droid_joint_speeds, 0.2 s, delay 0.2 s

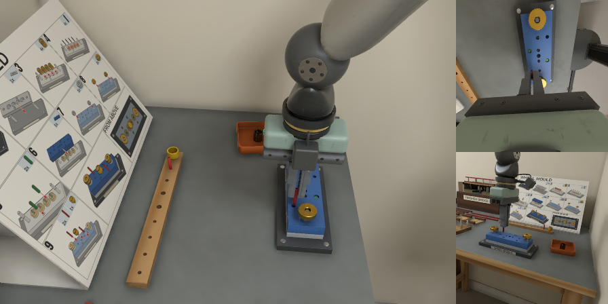R joints 24 30 7 114 -6 36 78, 482 -141 77, 0 0 -100, -100 1 0, 5. Torso joints 556. Base. Camera 546 321 532, 7 -76 -64, -100 -9 0

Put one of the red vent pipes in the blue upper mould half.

[-0.01, 0.08, -0.02, 0.01, -0.01, -0.08, 0.01, 1.00, 0.000, 0.000, 0.000, 0.00]
